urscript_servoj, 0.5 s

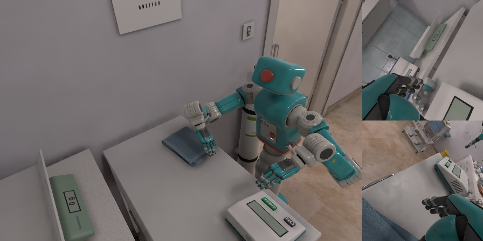R joints 83 14 -31 74 78 -110 -41, 405 -45 902, 0 -7 -100, -2 100 -7, 63, tips 10 -8 81, 14 69 82, 3 70 83, -8 70 80, -19 69 68. L joints 80 65 -26 101 78 -81 10, 410 250 993, 33 -10 -94, -90 28 -35, 63, tips 10 8 81, 14 -69 82, 3 -70 83, -8 -70 80, -19 -69 68. Torso joints 213. Camera 821 489 1573, -39 -68 -62, -83 55 -8
servoj([1.4493, 0.2376, -0.5400, 1.2897, 1.3563, -1.9261, -0.7119]) # right
rq_move(0) # right
set_thumb([0.010, -0.008, 0.081]) # right
set_index([0.014, 0.069, 0.082]) # right
set_middle([0.003, 0.070, 0.083]) # right
set_ring([-0.008, 0.070, 0.080]) # right
set_little([-0.019, 0.069, 0.068]) # right
servoj([1.3950, 1.1407, -0.4511, 1.7695, 1.3631, -1.4051, 0.1707]) # left
rq_move(0) # left
set_thumb([0.010, 0.008, 0.081]) # left
set_index([0.014, -0.069, 0.082]) # left
set_middle([0.003, -0.070, 0.083]) # left
set_ring([-0.008, -0.070, 0.080]) # left
set_little([-0.019, -0.069, 0.068]) # left
set_torso([0.213])

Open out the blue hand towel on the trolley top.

servoj([1.4778, 0.2537, -0.8072, 1.1793, 1.3574, -1.7754, -0.7873]) # right
servoj([1.3979, 1.1395, -0.4513, 1.7701, 1.3628, -1.4078, 0.1719]) # left
